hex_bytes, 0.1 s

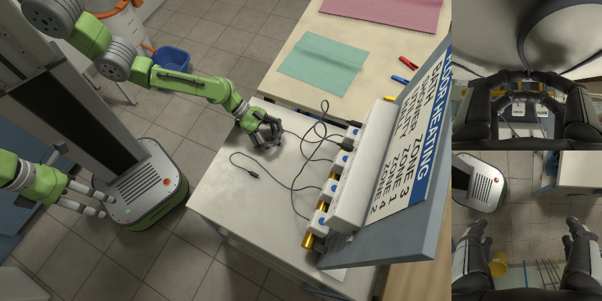R -396 542 175, 17 98 6, 89 -13 -44, 126, tips 18 -74 147, 18 74 147, -18 74 147, -18 -74 147. L 96 729 399, 70 58 -42, 52 0 86, 7, tips 18 13 132, 18 -11 132, -18 -5 129, -18 6 129. Camera 748, -9 89 46, 99 10 0

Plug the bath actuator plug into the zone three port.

8008008008008008000008008008008008008008008008008008008007A08017BF800800800FFF800800800800800800800800800800800800
